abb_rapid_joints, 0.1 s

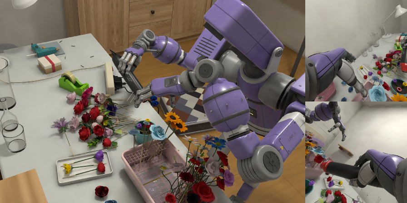R joints -8 26 81 118 128 -70 -60, 280 -451 943, 71 25 -66, 59 30 75, 40, tips 15 18 124, 21 74 125, 4 73 125, -12 70 122. L joints 117 7 -54 114 61 -88 56, 425 -161 1051, 0 -30 -95, -73 66 -20, 96, tips 15 12 123, 21 -106 124, 4 -106 125, -13 -107 122. Torso joints 303. Base. Camera 1058 392 1737, -58 -52 -63, -70 71 6
T_ROB_R: MoveAbsJ [-8.1,25.9,80.5,117.9,128.4,-70.3,-59.9], vmax, fine, tool0;
T_ROB_R: g_MoveTo 40.3;
T_ROB_R: Set_thumb [14.7,18.3,124.4];
T_ROB_R: Set_index [21.1,74.0,125.4];
T_ROB_R: Set_middle [3.7,73.3,125.2];
T_ROB_R: Set_ring [-12.5,70.0,121.7];
T_ROB_L: MoveAbsJ [116.8,7.2,-54.0,113.9,60.9,-88.4,56.3], vmax, fine, tool0;
T_ROB_L: g_MoveTo 96.0;
T_ROB_L: Set_thumb [15.0,12.0,123.1];
T_ROB_L: Set_index [21.1,-105.7,124.2];
T_ROB_L: Set_middle [4.0,-106.2,125.3];
T_ROB_L: Set_ring [-12.5,-106.9,121.5];
Set_torso [302.5];
Set_base [0.0,0.0,0.0];

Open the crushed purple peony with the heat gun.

T_ROB_R: MoveAbsJ [-4.6,29.8,76.5,119.7,122.2,-65.5,-63.2], vmax, fine, tool0;
T_ROB_R: g_MoveTo 25.6;
T_ROB_R: Set_thumb [17.2,51.1,115.3];
T_ROB_R: Set_index [20.2,55.2,120.6];
T_ROB_R: Set_middle [4.0,64.6,123.1];
T_ROB_R: Set_ring [-12.3,66.1,120.8];
T_ROB_L: MoveAbsJ [116.7,7.3,-53.9,114.0,60.9,-88.4,56.3], vmax, fine, tool0;
Set_base [-0.1,0.0,0.0];
